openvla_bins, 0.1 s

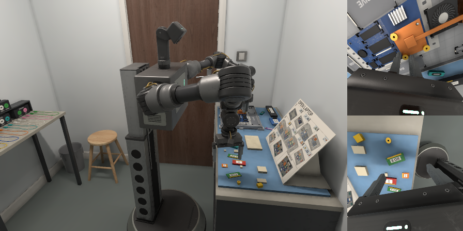R 250 198 1028, 4 91 40, -99 7 -7, 110. L 533 -38 1637, 5 92 40, 76 -29 59, 22. Base. Camera 1509, -4 -91 -40

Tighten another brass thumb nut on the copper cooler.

128 128 128 128 128 128 255 128 128 128 126 90 111 51 128 128 128
